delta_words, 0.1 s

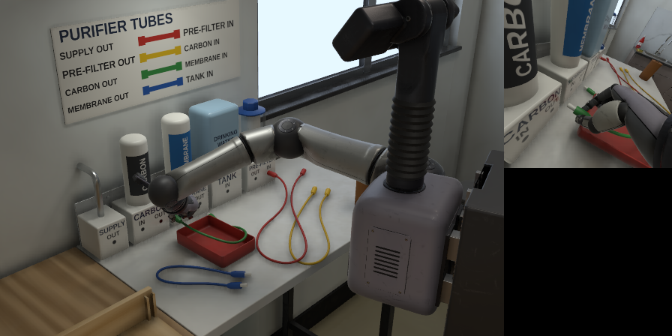R -193 699 1225, -35 86 37, 71 -1 71, 2, tips 13 30 104, 13 51 105, 6 38 53, -9 36 47. Base. Camera 767, 0 42 91, 100 1 0

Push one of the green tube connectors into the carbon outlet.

R left 16 down 22 away 4 cw 2 close 2t504523490i504477489m500500500r500500500 B500500500
